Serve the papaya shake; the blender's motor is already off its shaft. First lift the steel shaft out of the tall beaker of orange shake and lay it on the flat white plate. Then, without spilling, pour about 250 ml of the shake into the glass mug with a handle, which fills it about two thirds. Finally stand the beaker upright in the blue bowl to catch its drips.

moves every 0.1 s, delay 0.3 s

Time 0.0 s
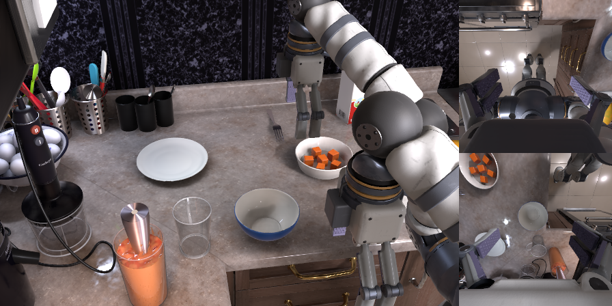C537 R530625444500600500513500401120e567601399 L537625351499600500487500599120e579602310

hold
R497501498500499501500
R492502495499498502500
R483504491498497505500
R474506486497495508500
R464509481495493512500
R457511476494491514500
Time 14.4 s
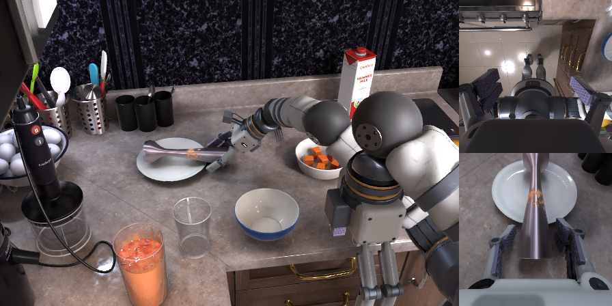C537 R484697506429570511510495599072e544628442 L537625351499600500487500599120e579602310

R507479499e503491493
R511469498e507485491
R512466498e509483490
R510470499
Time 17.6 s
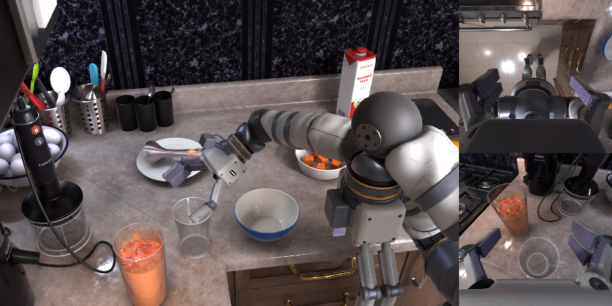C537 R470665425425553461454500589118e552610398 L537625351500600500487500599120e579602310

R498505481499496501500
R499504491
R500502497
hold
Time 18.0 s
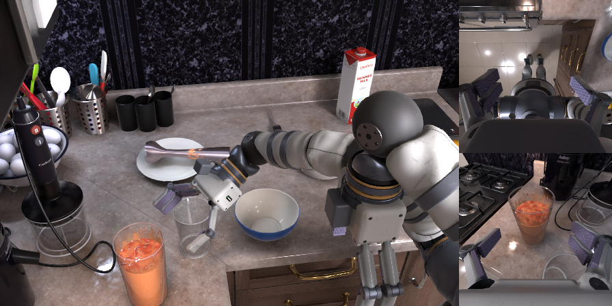C537 R468669411427551454446500584118e551612392 L537625351499600500487500599120e579602310

hold
R497502498
R493505495
R486509491
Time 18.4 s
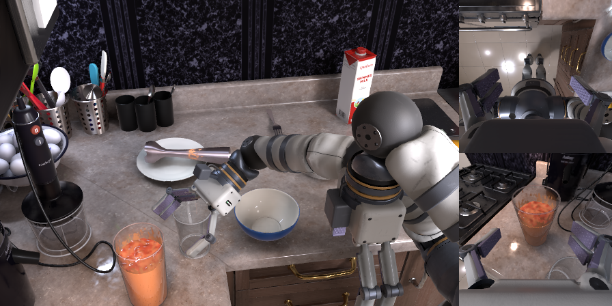C537 R468669409428550453445500584118e551613391 L537625351499600500487500599120e579602310

R482512488
R478515485
R476517484
R476517484e487511505
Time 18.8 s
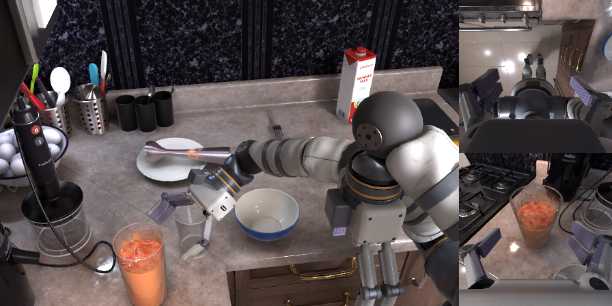C537 R464672407428550452445500584118e550614391 L537625351499600500487500599120e579602310

R478516485
R484511489
R489508493
R494503496
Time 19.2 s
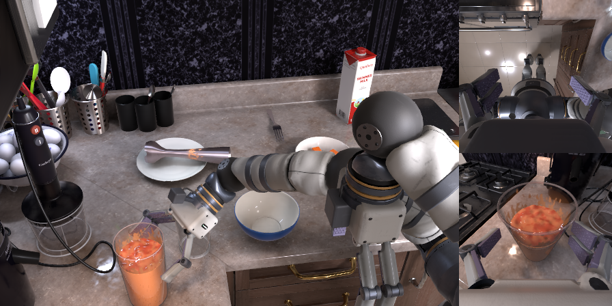C537 R455678400428550452445500583118e545619391 L537625351499600500487500599120e579602310

hold
R500500500
R501500500500500500460
R500500500500500500460
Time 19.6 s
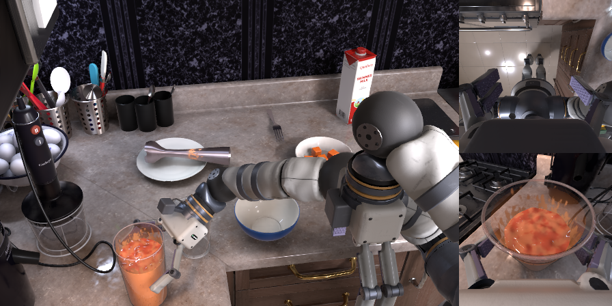C537 R451681398428550452445500584118e542621391 L537625351499600500487500599120e579602310

R500500500500500500460
hold
R500500500500500500460
R500500500500500500473
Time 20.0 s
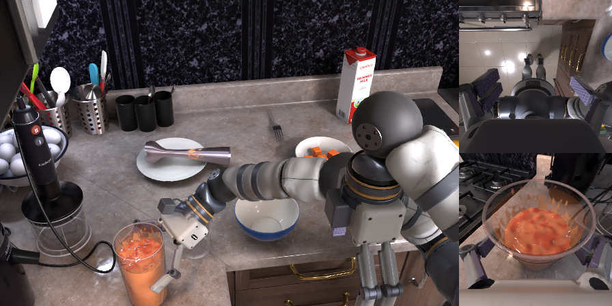C537 R451681398428550453445500584118e543621391 L537625351499600500487500599120e579602310

hold
hold
hold
hold
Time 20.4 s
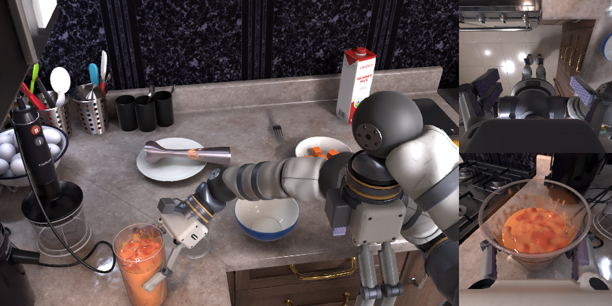C537 R451681398428550452445500584088e543621391 L537625351499600500487500599120e579602310

hold
hold
R500498500
R500495500
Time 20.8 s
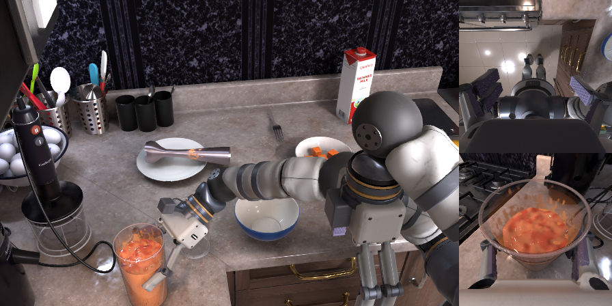C537 R451681398428550452445500584088e543621391 L537625351499600500487500599120e579602310

R501489500
R503484499
R509480499500499501500
R516480498500498500500
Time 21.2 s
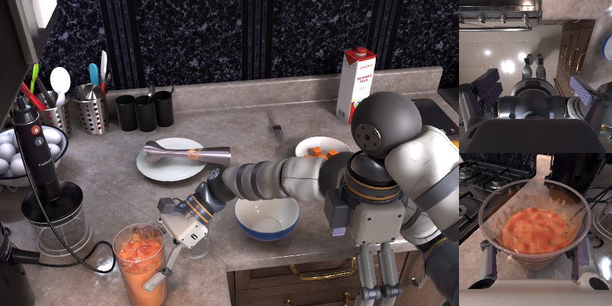C537 R451681398428550453445500584088e543621391 L537625351500600500487500599120e579602310

R523480498500497500500e516487493
R529482498500496500500
R536487500499495500500
R541491504498495499500
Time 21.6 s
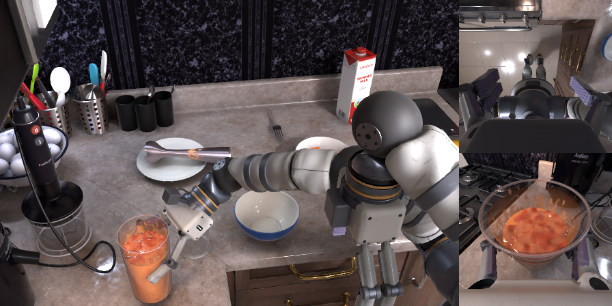C537 R455674397428550452444500583088e546617391 L537625351499600500487500599120e579602310

R544494509497494497500
R545495513496494496500e515486512
R541495517494494496500e511488516
R535496518492495495500
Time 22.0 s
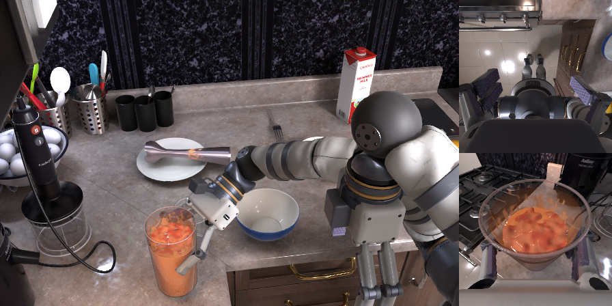C537 R469669398431550447440501580088e554611389 L537625351500600500487500599120e579602310

R527495519491496494500
R521494519491497493500e497498521
R514493516490498493500e490504514
R507492512490498492500e486507509
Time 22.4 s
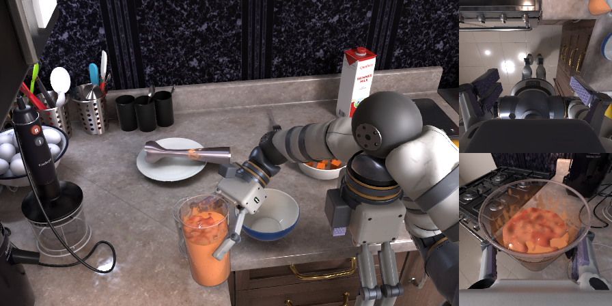C537 R484668404438549438434512575088e559606395 L537625351500600500487499599120e579602310

R502492508490499492500e486508507
R499492506491500493500e489507507
R498494504492500494500
R498493503494500496500
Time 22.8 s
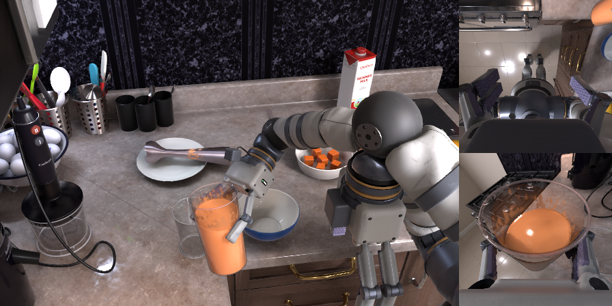C537 R489665410446547430434528570088e556606401 L537625351499600500487500599120e579602310

R499494502495500497500
R499496501
R500498501498501499500
hold
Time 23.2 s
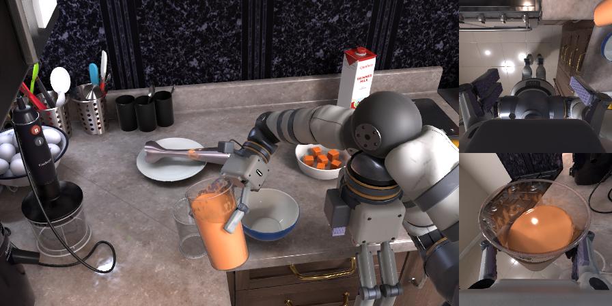C537 R488663412449544426437539567088e553608404 L537625351499600500487500599120e579602310

hold
hold
hold
R500498500499499498500
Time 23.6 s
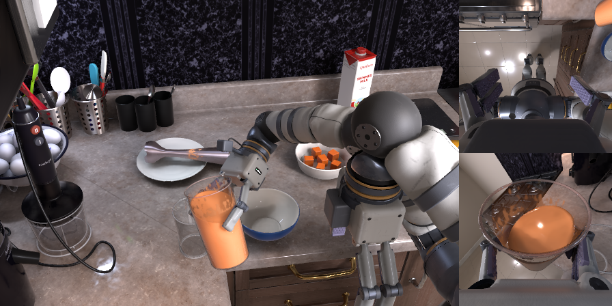C537 R488663412449543425438542566088e553608406 L537625351499600500487500599120e579602310

R500498500497499497500
R500498500495500496500
R500498501493501495500
R500498501491500493500
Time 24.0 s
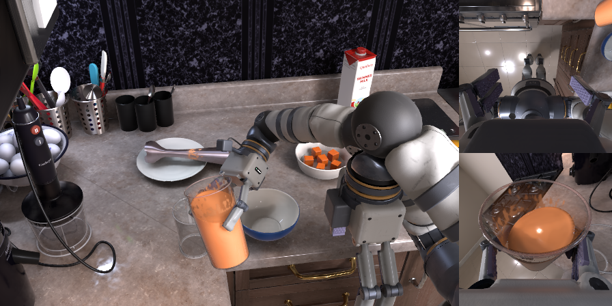C537 R488662412450543425438543566088e553608406 L537625351499600500487500599120e579602310

R500498501490500492500
R500498501489500492500
R500498501489501492500
R500497501489500492500
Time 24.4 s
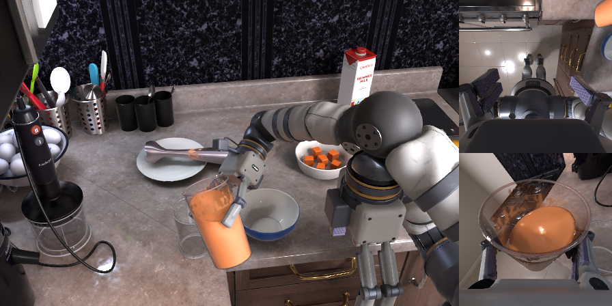C537 R488662412453539421442554561088e552609409 L537625351499600500487500599120e579602310

R500497501490500492500
R500497501490500492500e494506509
R500498501491501493500
R500498501492500494500
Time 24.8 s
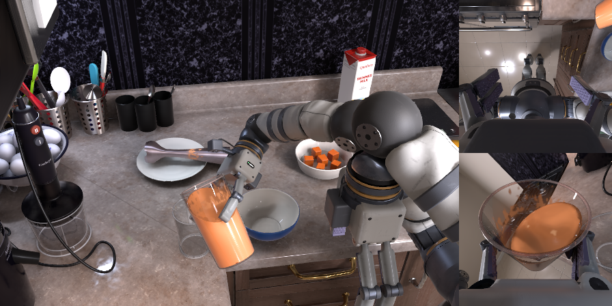C537 R487662412457532416448568552088e550611414 L537625351499600500487500599120e579602310

R500497501493500495500
R500497501494500495500
R500498500495500495500
R500498500496500496500
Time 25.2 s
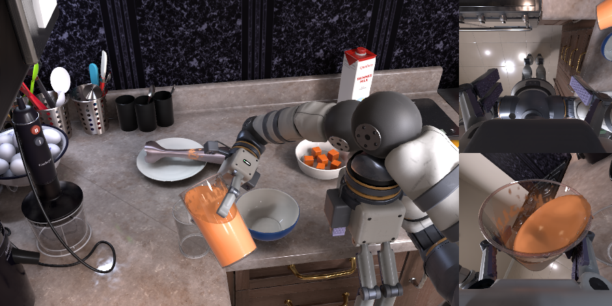C537 R487661413460526412455578544088e548613418 L537625351499600500487500599120e579602310

R500499500496500497500
R500498500497500498500
R500498500497500498500
R501498500497500498500
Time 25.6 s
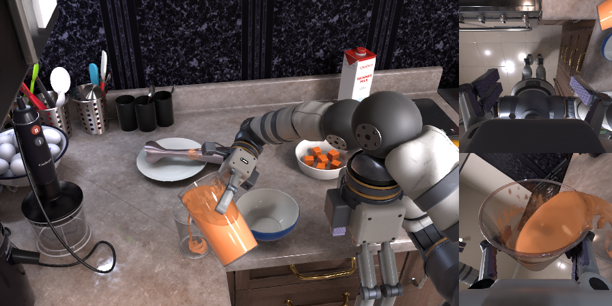C537 R487661413461523411460583539088e547614420 L537625351499600500487500599120e579602310

R501499501497500498500e502499506
R500499501498500498500e504498509
R500498500498500498500e504498508
R501499500498500498500e503499506
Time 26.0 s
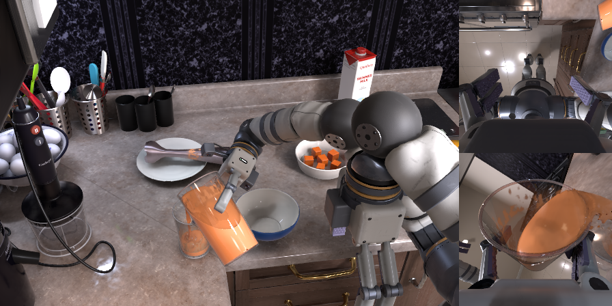C537 R487661413462520410462585536088e547614421 L537625351500600500487500599120e579602310

R500499500497501498500
R500498500497500498500
hold
R501498500498500498500
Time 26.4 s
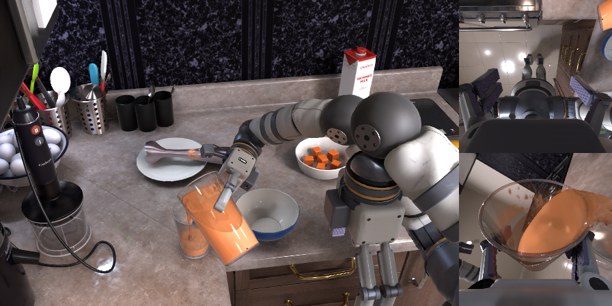C537 R487661413462519410463587534088e548614424 L537625351500600500487500599120e579602310

R500498500498500498500
R500498501498500498500
R500499501498500498500
R501499500497500498500
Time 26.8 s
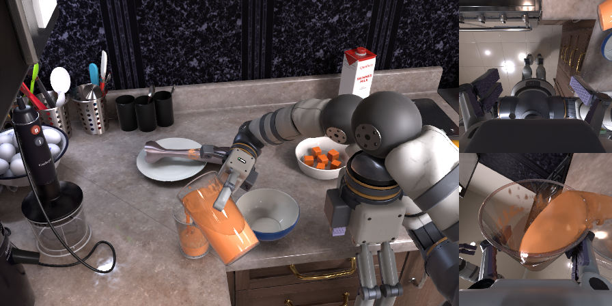C537 R487661413462518409466589531088e548614425 L537625351500600500487500599120e579602310

R501498500
R500498500498500499500
R500498500498500499500
R500498500498500498500
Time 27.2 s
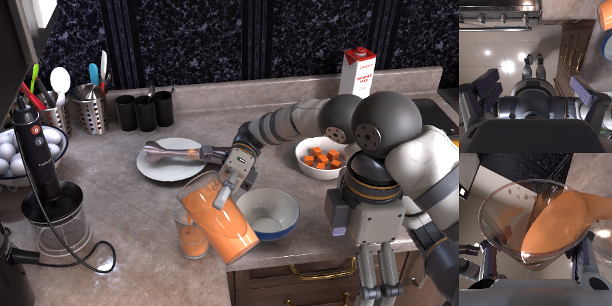C537 R487661413463516409468590529088e548614425 L537625351500600500487500599120e579602310

R500498500498500498500
R500497500498500498500
R500498500498500499500
R500498500498500499500
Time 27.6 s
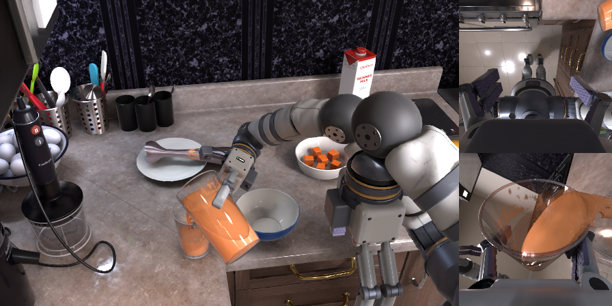C537 R487660413463515408469591527088e548615426 L537625351500600500487500599120e579602310

R500498500497500498500
hold
R501498501498500498500
R501498501498500498500
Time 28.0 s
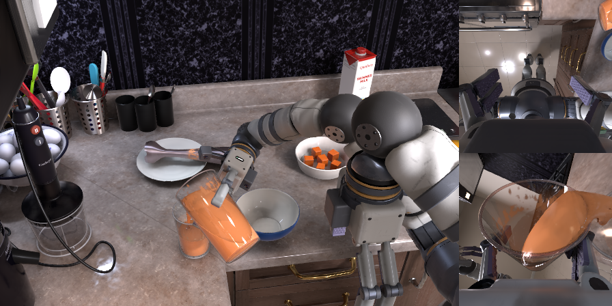C537 R487660413463513408470592525088e548615427 L537625351500600500487500599120e579602310

hold
R500498500498500499500
R499498500498500498500
R500498500
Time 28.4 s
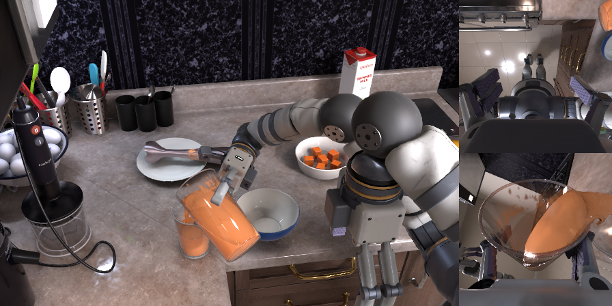C537 R487659414464512408472593523088e548615427 L537625351499600500487500599120e579602310

hold
R501500500502501502500
R501501499504500504500
R501502499508500506500
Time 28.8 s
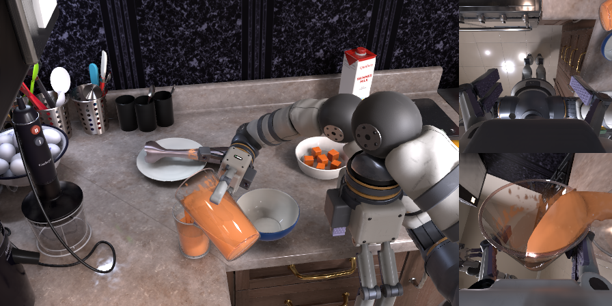C537 R486659414464511407474594521088e548615428 L537625351500600500487500599120e579602310

R501503499510500508500
R502502498511500509500
R502502498512500510500e502495487
R502501499512499509500
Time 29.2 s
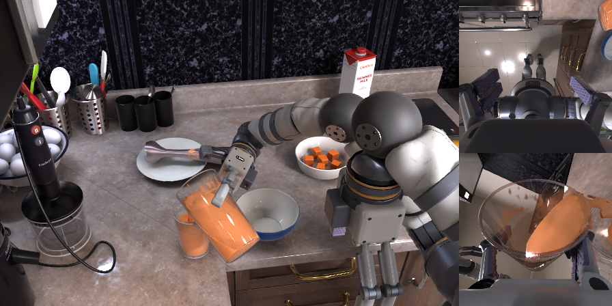C537 R487660414463515409469591528087e548615427 L537625351500600500487500599120e579602310

R501502499512500509500
R501500499512500509500
R501500499512500510500
R501500498512499510500e502496482
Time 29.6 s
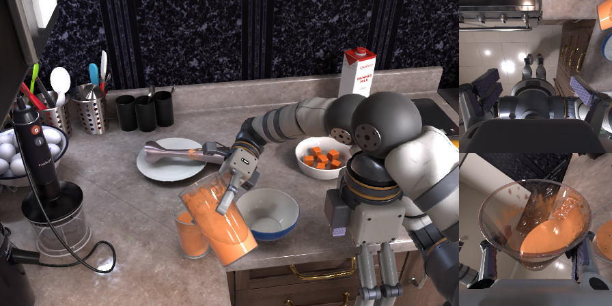C537 R487661413460525412457580542087e549612422 L537625351500600500487500599120e579602310

R501501498512499509500
R501501499512500509500
R502501499511500509500
R502500500510500509500
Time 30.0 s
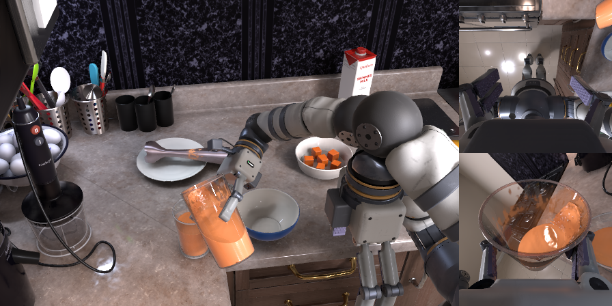C537 R487662412456534417447565555087e552610416 L537625351499600500487500599120e579602310

R501500499509499507500e504497487
R500499500507500505500
R500499500504500503500
R500499501502500502500
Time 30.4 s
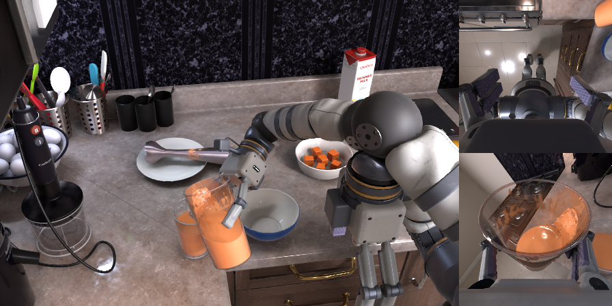C537 R488662412451540423440549563087e553608411 L537625351500600500487500599120e579602310

hold
hold
hold
hold
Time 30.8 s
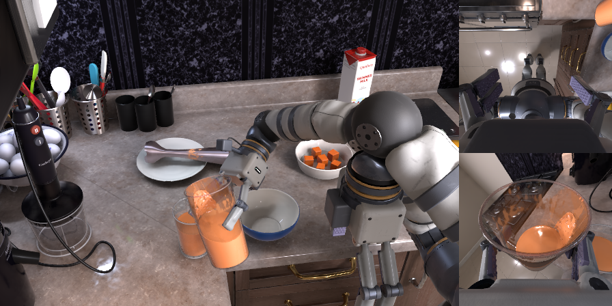C537 R488662412449543425438542566087e554607408 L537625351499600500487500599120e579602310

hold
hold
hold
hold
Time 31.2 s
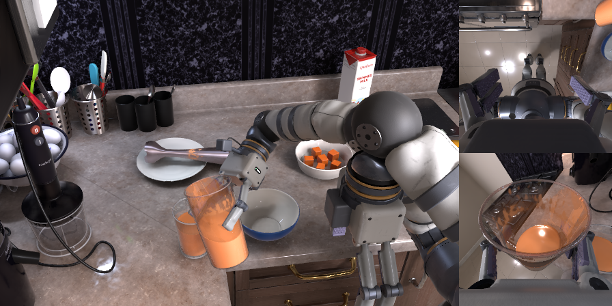C537 R488662412450543425438542566087e554608408 L537625351499600500487500599120e579602310

hold
hold
hold
hold
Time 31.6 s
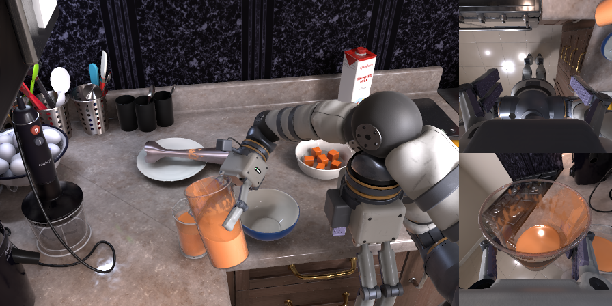C537 R488662412450543425438542566087e554608408 L537625351499600500487500599120e579602310

hold
hold
hold
hold
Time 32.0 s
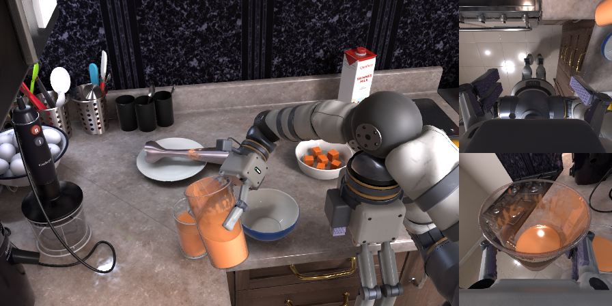C537 R488662412450543425438542566087e554608408 L537625351499600500487500599120e579602310

hold
hold
hold
hold
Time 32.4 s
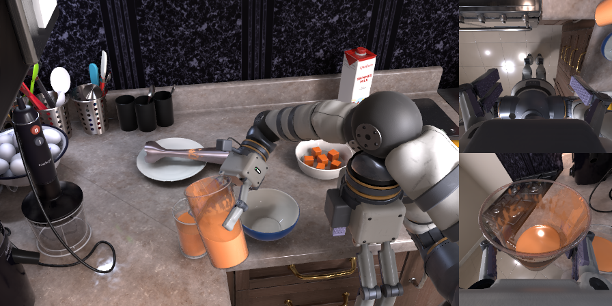C537 R488662412450543425438542566087e554608408 L537625351499600500487500599120e579602310

R502498501501500501500
R504497503502501501500
R506495505504502502500
R508493507505502503500
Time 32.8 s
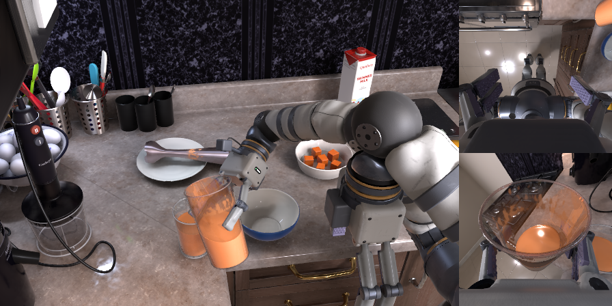C537 R488662412450543425437542566087e554608408 L537625351499600500487500599120e579602310

R510492510507502505500e505497489
R512491513508502506500e503499484
R514489514510503507500e506498483
R516488516511503508500
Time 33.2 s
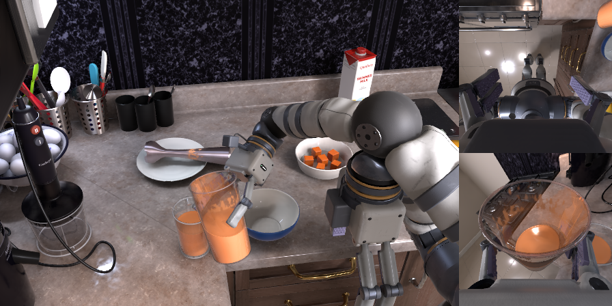C537 R490661414446545429438536570087e557606406 L537625351500600500487500599120e579602310

R517488518511504508500
R518490520511504507500e510496491
R519493521510504506500e503500491
R520496523508504505500e502500496
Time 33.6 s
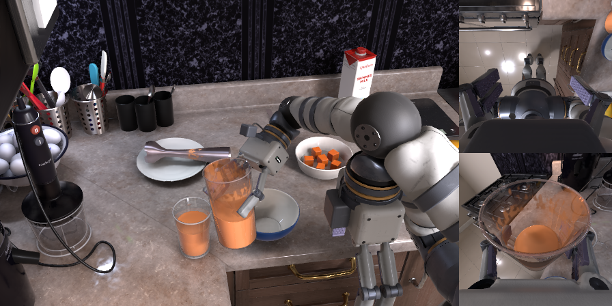C537 R496657420438548438438519576087e559605401 L537625351500600500487500599120e579602310

R521499525506505504500e501499503
R522502527504505503500e495501506
R521504526502505502500e494501510
R519507524501505500500
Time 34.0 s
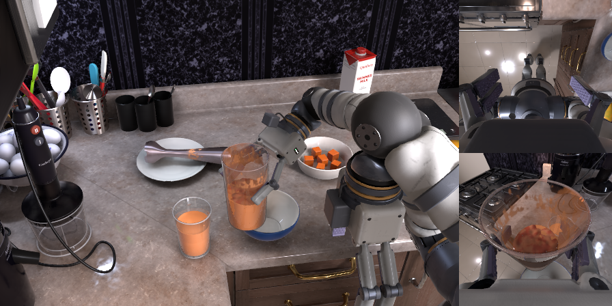C537 R503655429431550448442504581087e562604398 L537625351500600500487500599120e579602310

R516507520500504500500
R514505517500503500500
R510504512500502500500
R507503508
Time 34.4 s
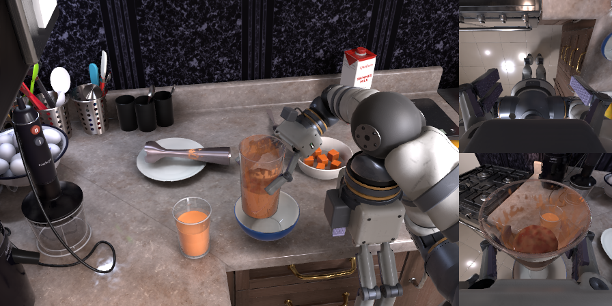C537 R511657438426550454448500585087e561604401 L537625351500600500487500599120e579602310

hold
hold
R500499500500501500500
R500499500
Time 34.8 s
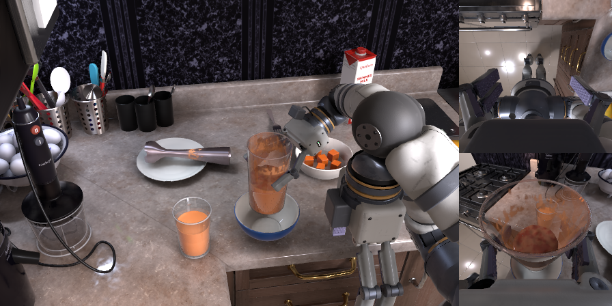C537 R514658443425550456450500586087e562603406 L537625351500600500487500599120e579602310

hold
R501501500
R501505500
R501512500
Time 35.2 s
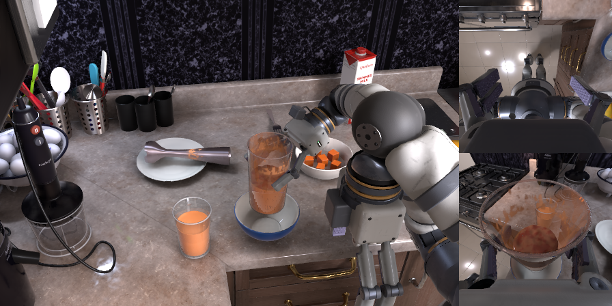C537 R514658443425550457450500587087e562603406 L537625351500600500487500599120e579602310

R500520500e490505507
R500526500
R500529500
R501527500
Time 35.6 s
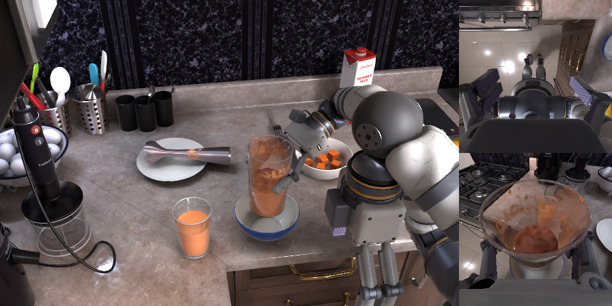C537 R514661443425550457450500587087e561603407 L537625351499600500487500599120e579602310

R501524500
R501518500
R501513500
R501507500
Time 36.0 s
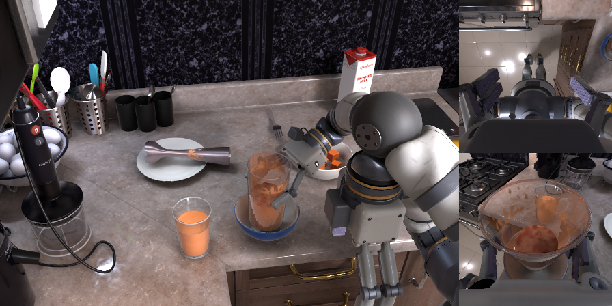C537 R514673443425549457450500587087e557605412 L537625351499600500487500599120e579602310

R501504500
hold
hold
hold
